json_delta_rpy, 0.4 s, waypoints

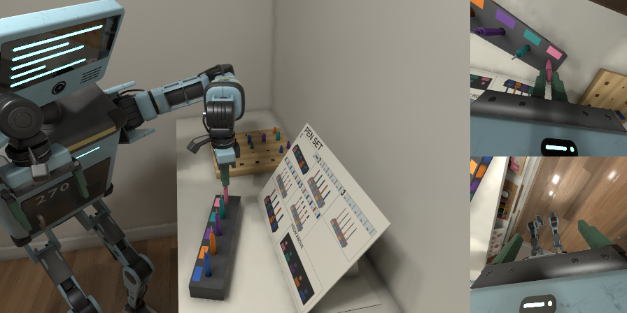R 347 -115 1065, 0 0 -100, 0 -100 0, 110. L 456 287 935, 0 -1 -100, -77 64 -1, 12. Base. Camera 952 -259 1489, -54 65 -54, 79 62 -4

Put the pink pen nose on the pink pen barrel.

{"right": {"position": {"x": 0.1, "y": 0.0, "z": 0.0}}, "left": {"position": {"x": 0.0, "y": 0.0, "z": -1.0}, "rotation": {"roll": 0.0, "pitch": 0.0, "yaw": -22.0}, "grip": 0.00}}
